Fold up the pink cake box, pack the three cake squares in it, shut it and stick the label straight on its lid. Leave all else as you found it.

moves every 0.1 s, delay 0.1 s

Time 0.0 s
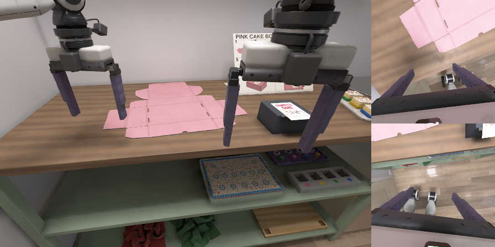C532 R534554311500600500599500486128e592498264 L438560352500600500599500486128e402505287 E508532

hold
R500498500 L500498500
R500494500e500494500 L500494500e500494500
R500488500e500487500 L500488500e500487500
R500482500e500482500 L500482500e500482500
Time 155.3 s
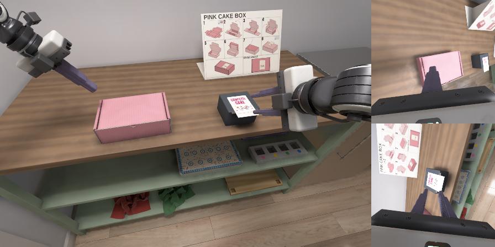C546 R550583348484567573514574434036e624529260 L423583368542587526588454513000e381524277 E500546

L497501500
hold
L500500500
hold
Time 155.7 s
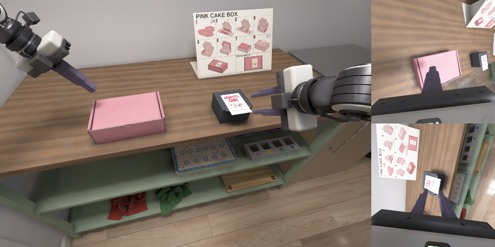C546 R550583348485567572514574434036e624529260 L423583368542587526588454513000e381524276 E500546

hold
hold
R501522499
R501542500
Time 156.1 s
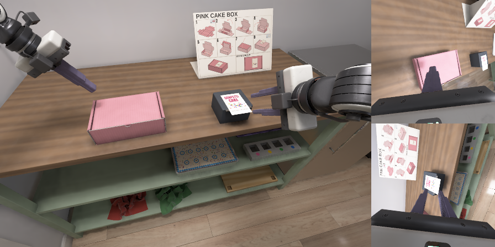C546 R550583348485567572514574434036e624529260 L423583368542587526588454513000e381524276 E500546

R500544508
R497535515
R497520511
R499506504
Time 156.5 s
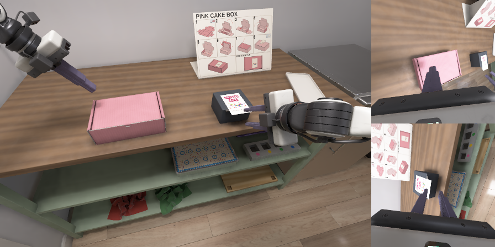C546 R550601351485567572514574434036e622536264 L423583368542587526588454513000e381524276 E500546

hold
hold
R495501515e491497512
R491502529e483496522
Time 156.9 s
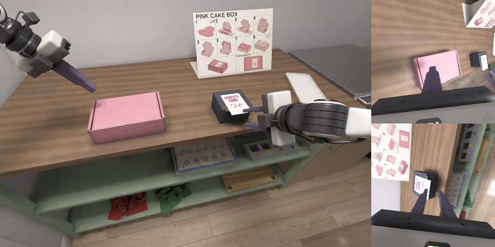C546 R550602353485567572514574434036e622537265 L423583368542587526588454513000e381524276 E500546

R492503529e484498520
R495501519
R498495509
R500491503501500500464
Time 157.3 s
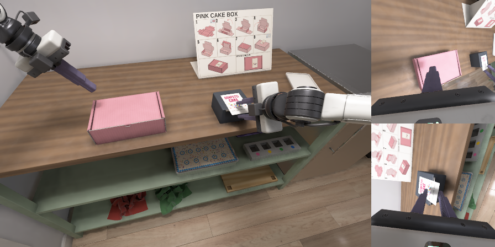C546 R547602363485567572514574434036e616536273 L423583368542587526588454513000e381524276 E500546

R500492501
R500497501
hold
hold
